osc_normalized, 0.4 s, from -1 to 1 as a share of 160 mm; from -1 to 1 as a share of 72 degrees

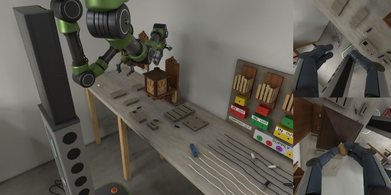R 628 200 1164, -21 6 -98, -88 -45 16, 15, tips 0 -17 145, 12 13 146, -12 17 146. L 409 290 1115, -18 33 -93, 56 -74 -37, 44, tips 0 31 145, 12 -30 146, -12 -30 146. Base. Camera -275 -934 1711, 50 71 -50, 81 -59 -3

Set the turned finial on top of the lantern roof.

[-0.003, 0.000, -0.063, -0.006, -0.007, 0.000, 0.99, 0.000, 0.000, 0.000, 0.000, 0.000, 0.000, 0.000, 0.000, 0.000, 0.000, 0.000, 0.000, 0.000, 0.000, 0.000, 0.31, 0.000, 0.000, 0.000, 0.000, 0.000, 0.000, 0.000, 0.000, 0.000, 0.000, 0.000, 0.000]
